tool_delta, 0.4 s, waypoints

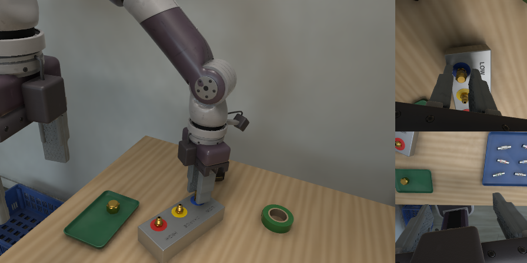R -163 210 257, 0 100 0, -16 0 -99, 94. L 39 374 455, 0 100 0, 47 0 -88, 26. Camera 434, 5 47 88, 100 -10 0

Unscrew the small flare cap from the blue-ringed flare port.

R500500500500500500500 L500500498500500501474
